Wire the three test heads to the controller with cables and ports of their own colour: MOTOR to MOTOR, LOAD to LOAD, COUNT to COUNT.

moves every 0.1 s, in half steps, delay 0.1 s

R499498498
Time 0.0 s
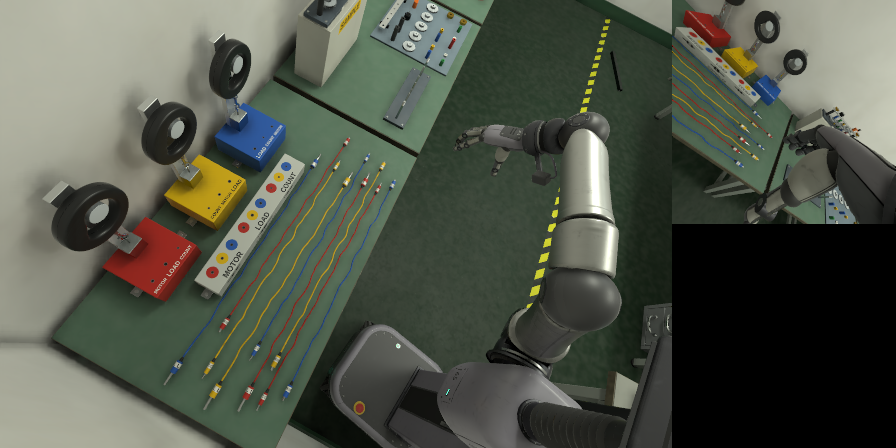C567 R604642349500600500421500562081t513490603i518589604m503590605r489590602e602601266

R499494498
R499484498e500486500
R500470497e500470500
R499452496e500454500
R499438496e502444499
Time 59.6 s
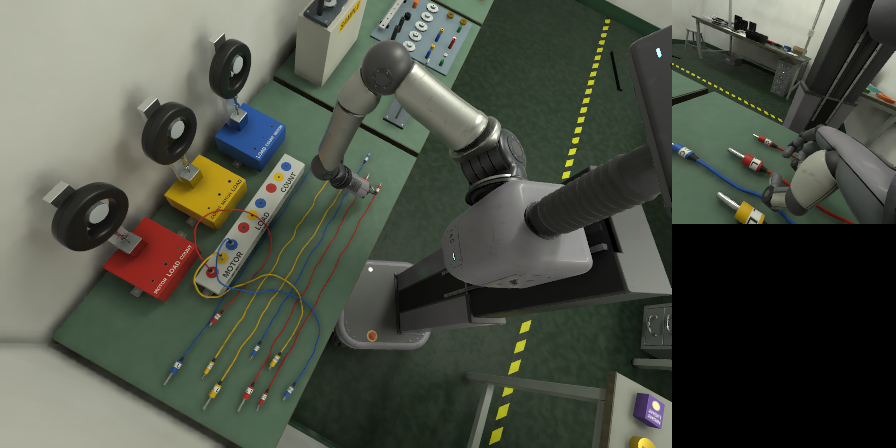C567 R556716366524587542587500450014t514521590i514558592m505537562r492534556e542608369

hold
R502500498
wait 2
R514512510500496500500
R526526520502492500500
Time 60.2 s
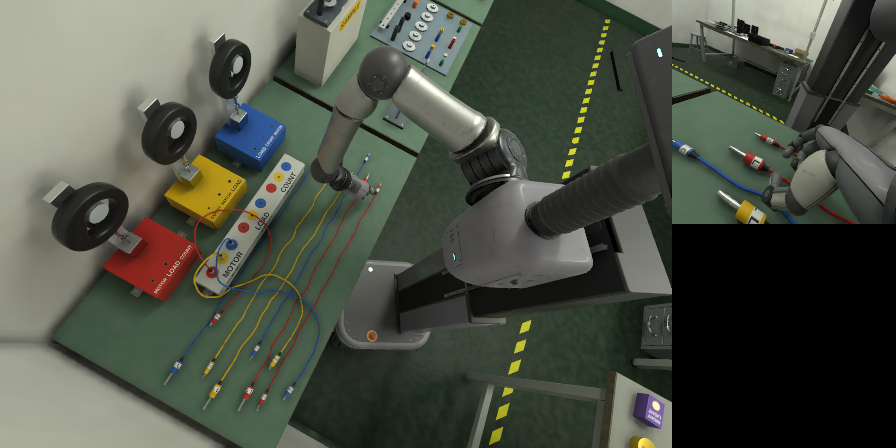C567 R556717367524587543587500451014t514521590i514558592m505537562r492534556e541610368

R533538525502490500500
R530540523
R521536519500494500500
R514530514
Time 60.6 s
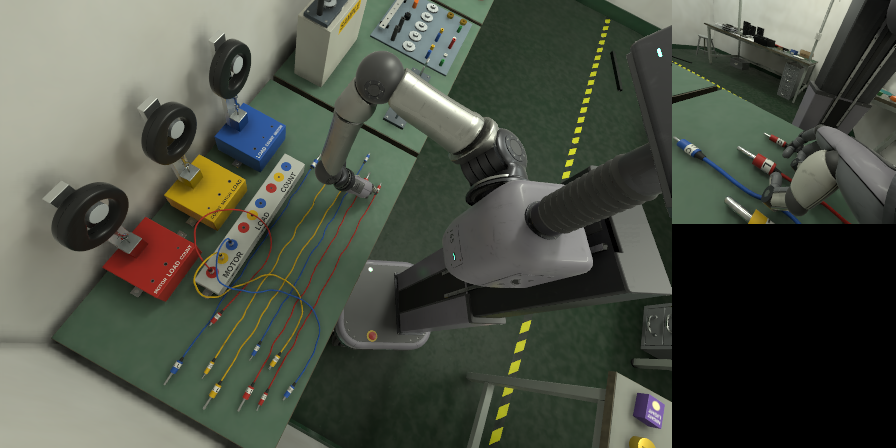C567 R560722370523586545589500455014t514521590i514558592m505537562r492534556e540614368

R509520507
R505512503
R502504500
hold
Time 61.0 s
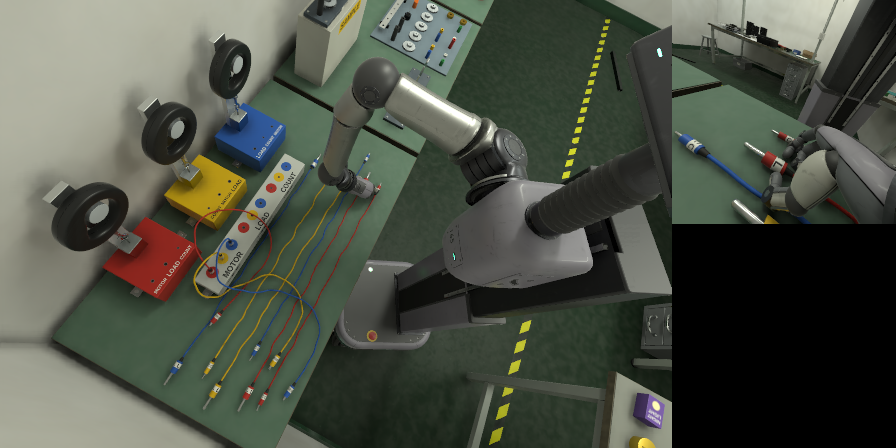C567 R562726372522587545590500456014t514521590i514558592m505537562r492534556e540617368

hold
Rt500505500i500495500
R502502500
hold
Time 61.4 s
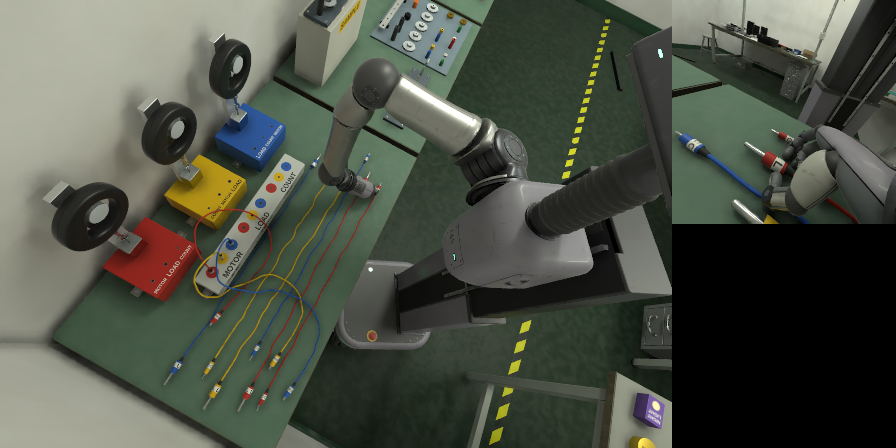C567 R561726372522587545590500457012t514522590i514556591m505537562r492534556e540617368

Ri501495500
Ri501495500
Rt500501500i501495500
Rt499498500i500495500
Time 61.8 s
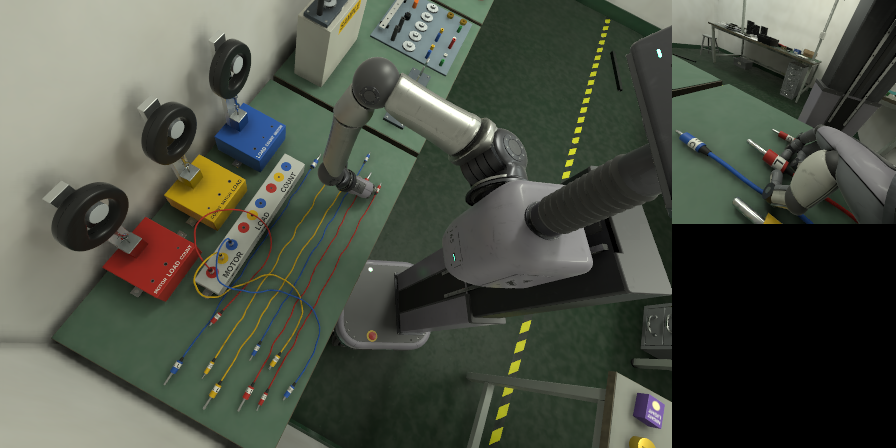C567 R561726372522587545590500457007t515524590i515550592m505537562r492534556e540617368

Rt500501500i500499500
Rt500506499i500496498m500500499r500500499
Rt500510497i501493496m500500497r500500497
Rt501510496i502492495
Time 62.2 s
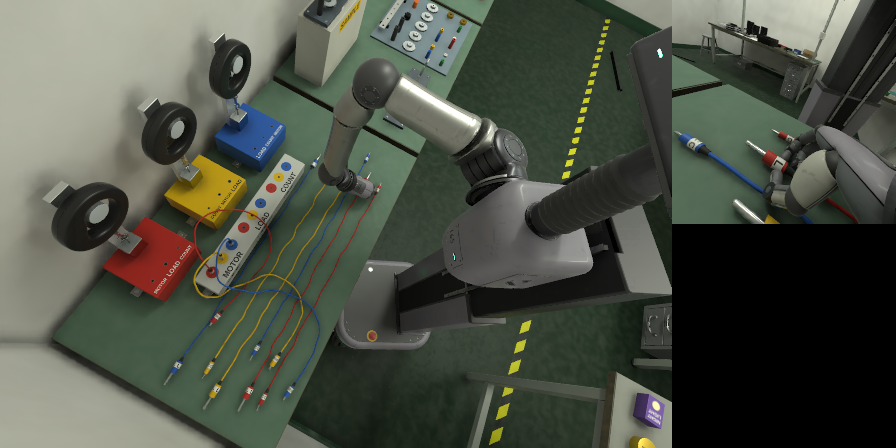C567 R562726372522587545590500457006t515524590i515548592m505537561r492534555e540617368

Ri502492495m500500497
Rt500509497m500500497r500500498
Rr500500498
R502496500i500491496m500500497r500500498
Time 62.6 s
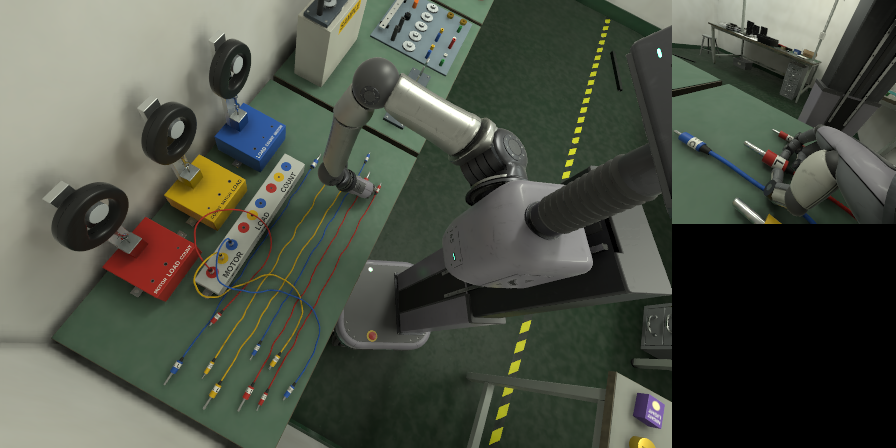C567 R562726372522587545590500456004t515526590i517548591m505537557r492534552e540617368

R502478498
R500454498498502502500m500500498r500500498
R493424495496506511500i502492496m500500498
R488402492491512520500t501506498i501494497r500501498
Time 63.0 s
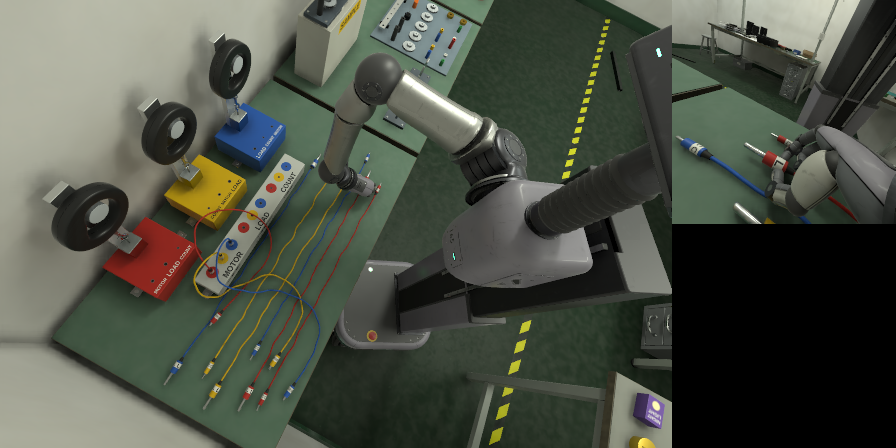C567 R561722372522587545590500456004t514526590i515548592m505537555r492534550e541615369

R480390487489518530500t501505499i501495498m500501499
R472388480486522537500r500501499
R463398474489526542500t501505498i501495497r500501499
R456410467491526544500t501506497i501494496
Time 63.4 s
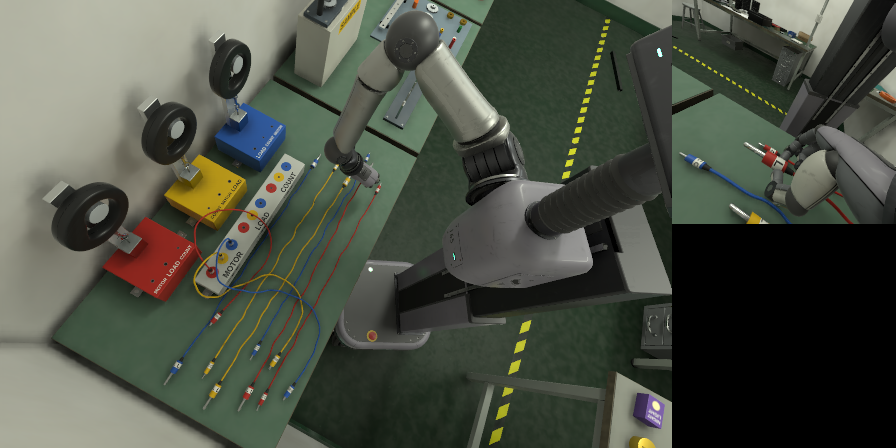C567 R558706370511592538584511448005t514525591i515548593m505538553r492535548e550597374

R451424463495524545500t501507497i501493496
R445436460500524547500t501508497i502492496
R440448457502524548500t501507497i502493496r500501499
R434458454502524548500t501505498i501495497r500501500
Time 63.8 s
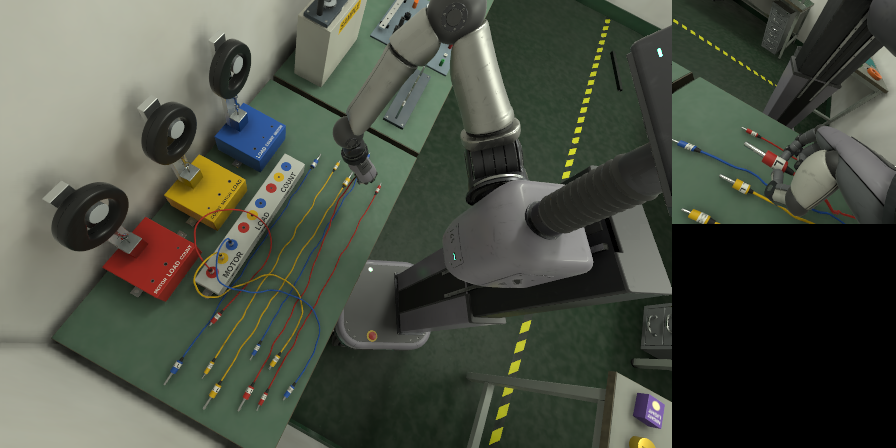C567 R549695365493593535572529437005t514526590i516548592m505538553r492536547e564583376

R427470451498524549500
R419480451496524549500r500500501
R412490448494524548500
R408498446492524548500
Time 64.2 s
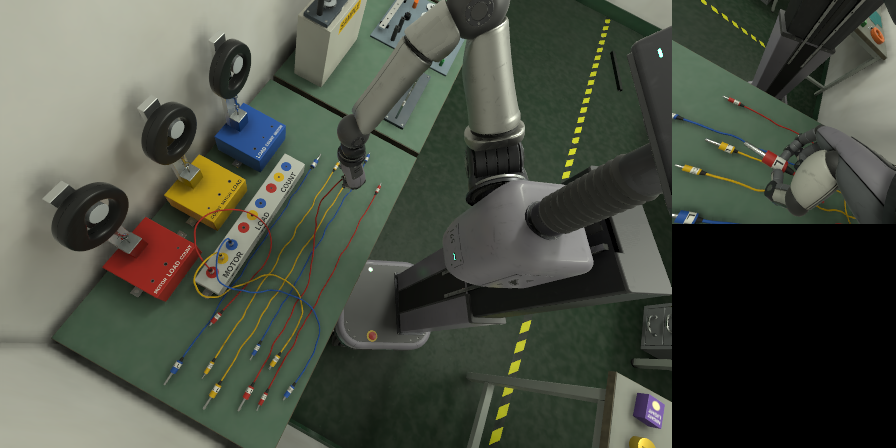C567 R537690358474589537553545428005t514526590i516548592m505538553r492536548e568577373

R404502447490524548500
R404504447487524547500t500506498i501493497
R406502449485524547500t500507497r500500499
R411500450483524545500t501508497i502492496
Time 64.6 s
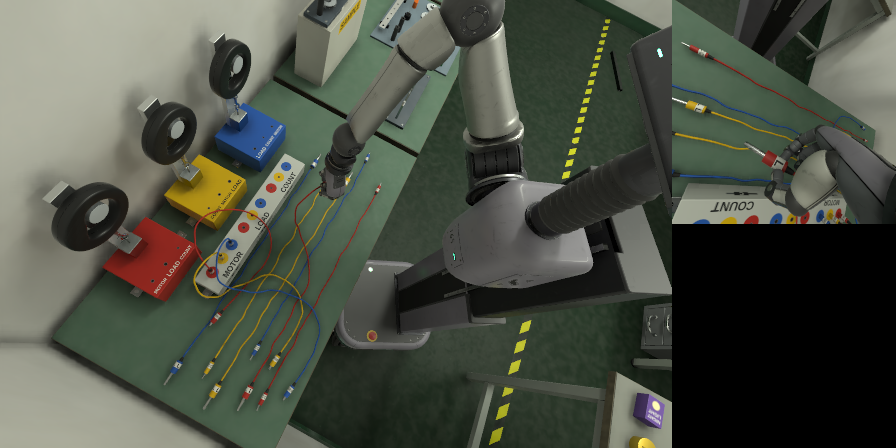C567 R522690350457582537531552420005t514526590i515548592m505538553r492536548e564577367

R411494454481524546500t501509496i501491495
R414492456477522544500t501510496i501490494m500500499
R414490458475520543500
R414488459470518541500t502510496e477532518
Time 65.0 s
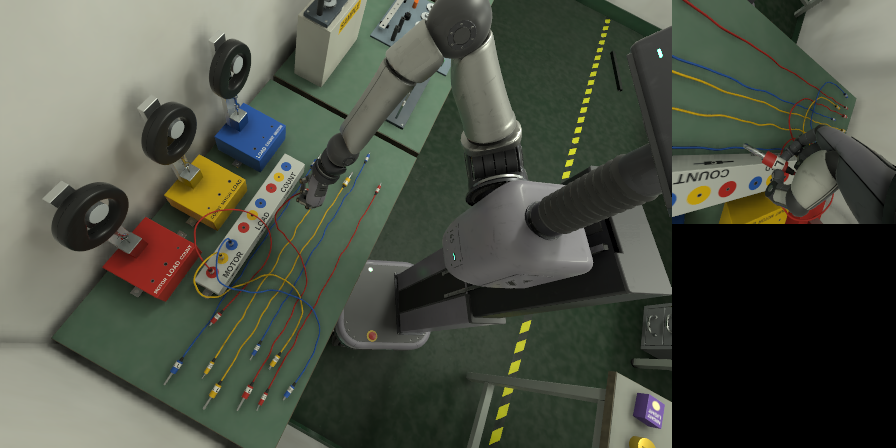C567 R508689343443574535508548413004t514526590i515548592m505538553r492536547e559578362

R417486461468514540500e478542540
R417484461464510540500t502508497i502492496
R419482465464506538500t502509496i502491495
R419482467462502539500
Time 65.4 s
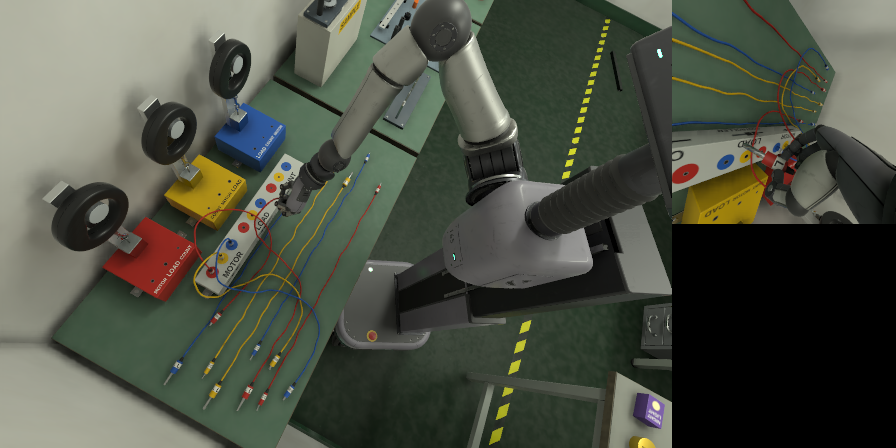C567 R494687337431566528493532406004t514526590i516548592m505538552r492536547e556584366

R419482467462500539500
R419484467462500539500
R421488466468504538500
R428492467473508533500
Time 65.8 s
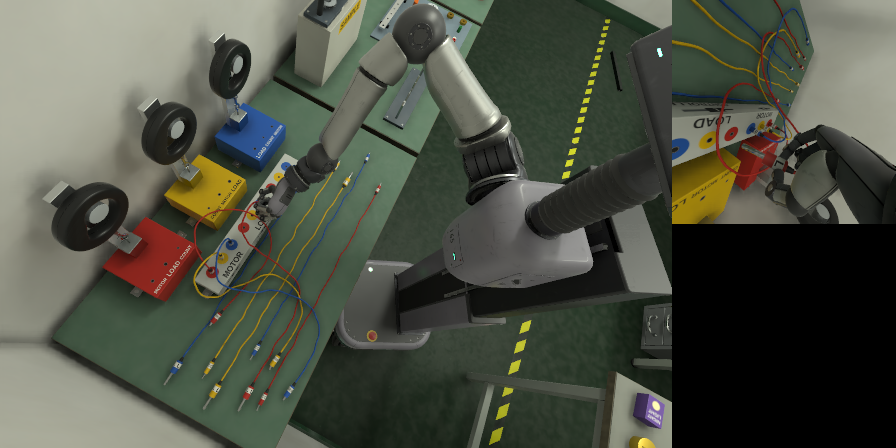C567 R481685331418556516488510401004t514526590i516548592m505538552r492536547e553596377

R444496471482510525500
R462498476489508518500t501508497i500492495
R479498485t501505498i500494497
R490498491497502507500t501504499i501495498m500500501
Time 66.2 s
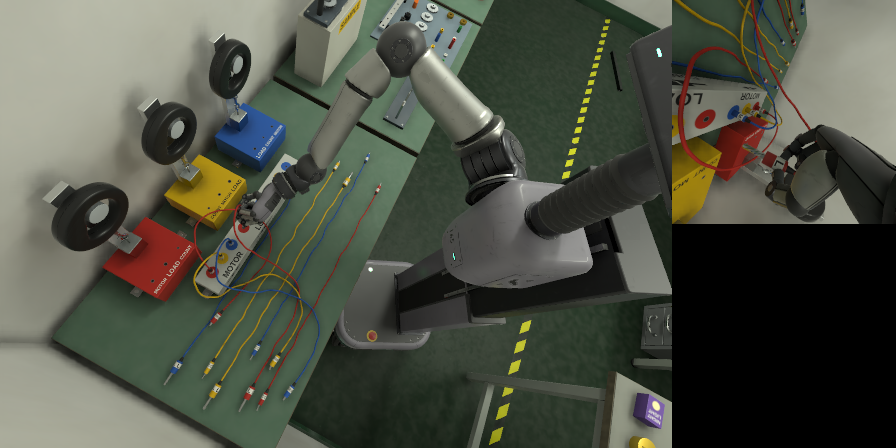C567 R472684327412546515482499402004t514526590i515548592m505538552r492536547e549605377

hold
Rr500500501
hold
hold
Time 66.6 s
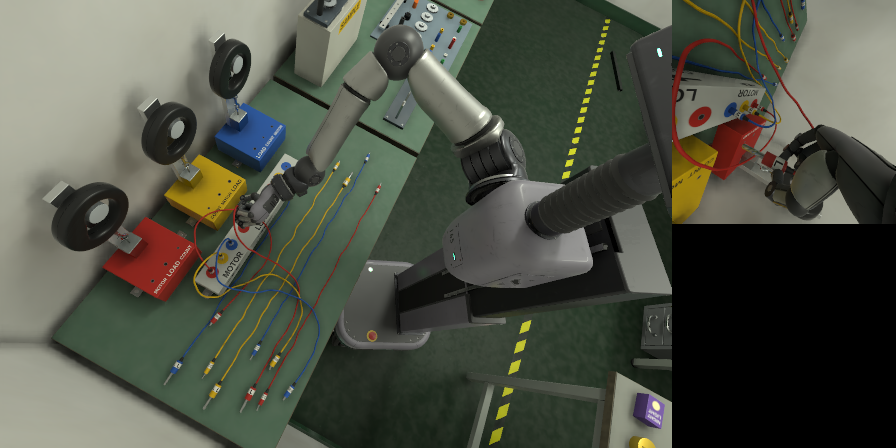C567 R471684327412544515482497402005t514526591i516548593m505538553r492536548e548606376

R502500498
R502516500498500498500
R502534500495500497500
R502552500493500495500
R502560500493500495500
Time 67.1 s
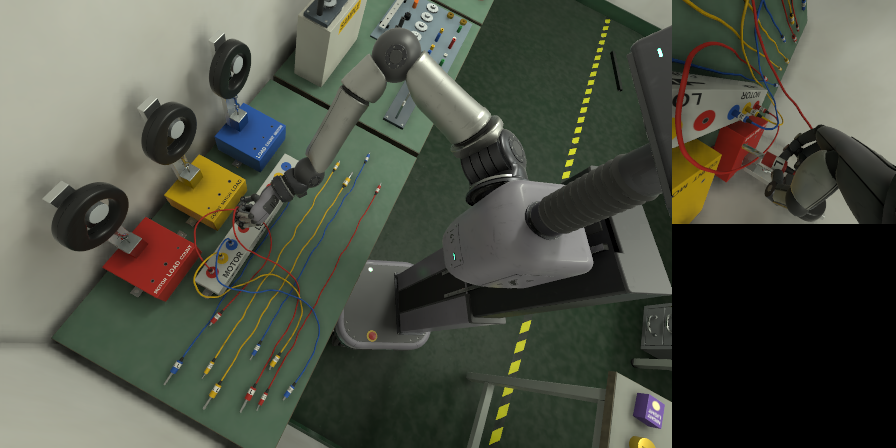C567 R471687327412545514482496402005t514526591i516548593m505538553r492536548e547608377

R502558498493500497500e488552504
R502550498
R502540498
R502532498
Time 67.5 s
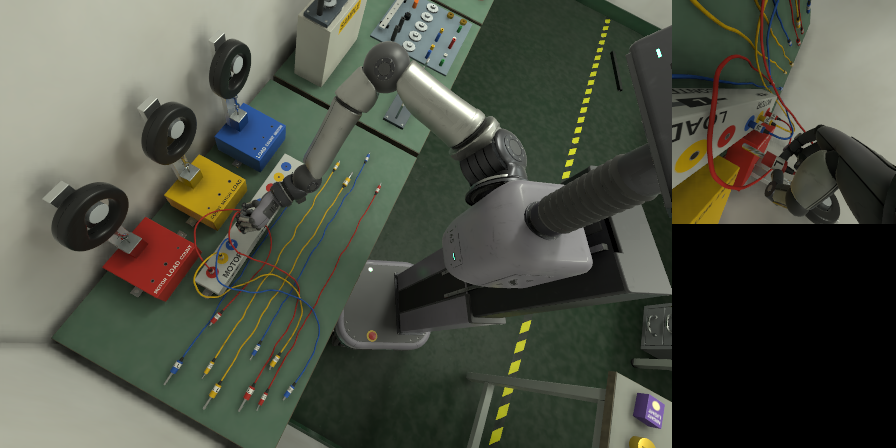C567 R471696327413547513482493402005t514526591i516548593m505538553r492536548e545615377

hold
hold
hold
R502500498
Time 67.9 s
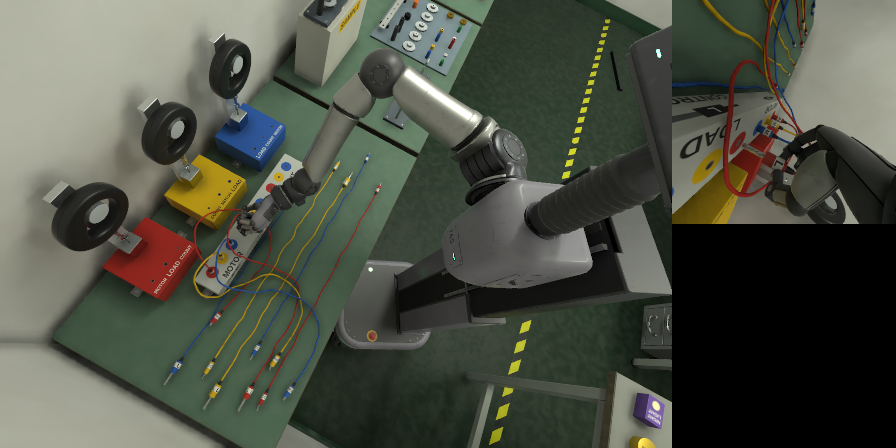C567 R471699327413547513482493402005t514526591i516548593m505538553r492536548e544618376

hold
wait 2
R502502498
R504506497502498500500
R504510497
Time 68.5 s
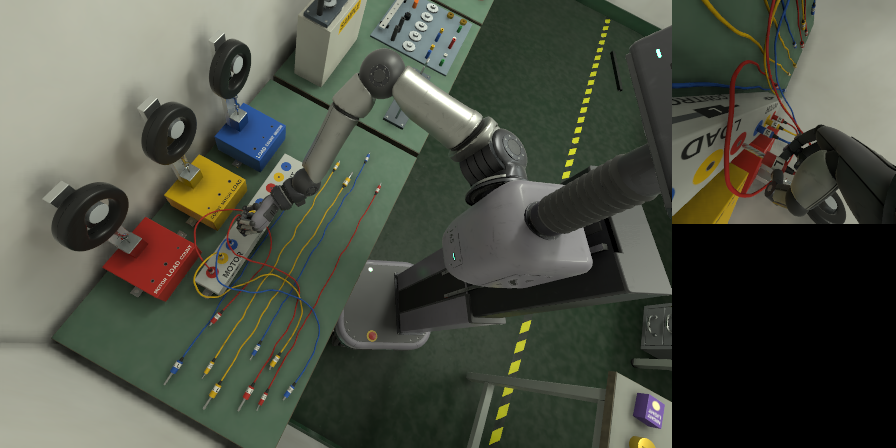C567 R471699327413547513482493402005t514526591i516548593m505538553r492536548e544619376

R502510498
R502512498
R502510498
hold
